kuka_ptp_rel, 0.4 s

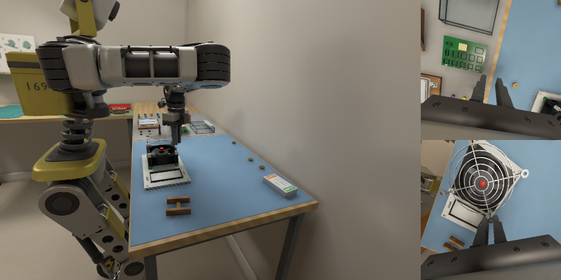R joints 94 19 -105 120 -93 77 -36, 305 -24 122, 0 0 -100, 69 72 0, 12. L joints 97 83 -102 122 -98 78 41, 372 350 153, 15 1 -99, 2 -100 0, 22. Torso joints 433. Base. Camera 190 -723 399, 32 88 -36, 94 -33 5

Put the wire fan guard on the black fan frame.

R: PTP_REL {A1 -0.59, A2 -0.15, A3 -0.56, A4 -0.21, A5 -0.84, A6 -0.40, A7 0.12}
R: GRIP(0.0)
